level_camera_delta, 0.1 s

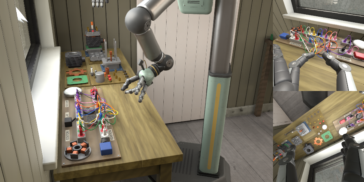R -189 232 1641, 0 100 0, -24 0 -97, 126, tips 0 -75 145, 23 74 147, 0 74 147, -23 74 147. L -51 562 1211, -81 41 -43, -47 0 88, 19, tips 0 19 145, 23 -102 130, 0 -18 147, -23 -101 130. Base. Camera 686, 0 43 90, 100 1 0

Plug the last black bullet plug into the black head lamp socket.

done
